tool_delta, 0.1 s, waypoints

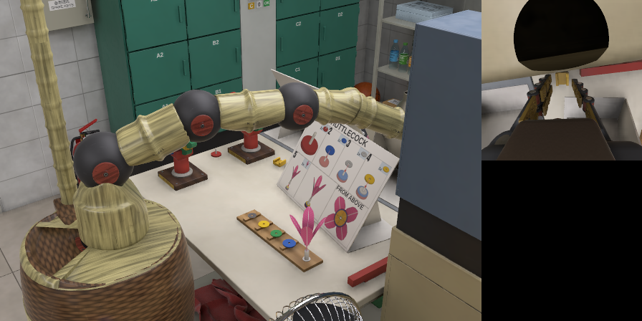R 481 918 1281, -1 100 0, -88 0 -48, 45. Base. Camera 983, -1 47 88, 100 3 0

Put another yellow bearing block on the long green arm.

R499500502500500500500 B501500500
